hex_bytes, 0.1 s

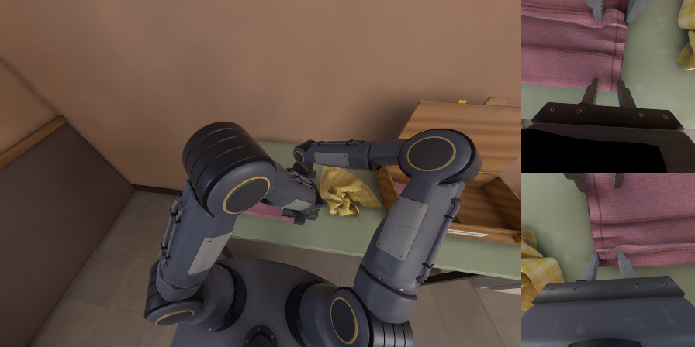R 150 630 397, -1 100 -5, -99 0 15, 36. L 134 630 286, 3 98 21, 99 0 -14, 34. Base. Camera 651, 0 79 62, 100 0 0

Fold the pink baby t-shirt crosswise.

802809811800800800ACC8007FD807800800800B12800800800
